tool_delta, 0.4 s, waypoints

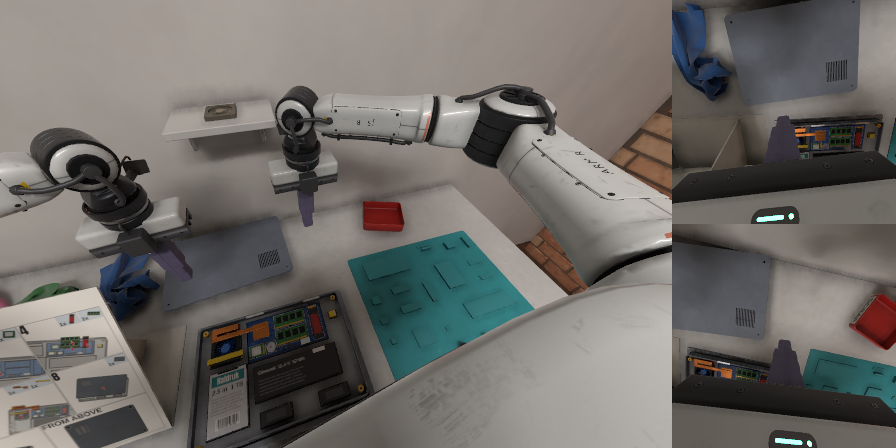R -71 407 395, -4 100 3, 93 3 36, 0. L -305 406 246, 0 100 2, 93 0 38, 0. Base. Head -24 47. Camera 1369, 0 73 68, 100 0 0

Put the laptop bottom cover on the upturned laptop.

R557467532496501498500 L581419516500504500500 B500500500
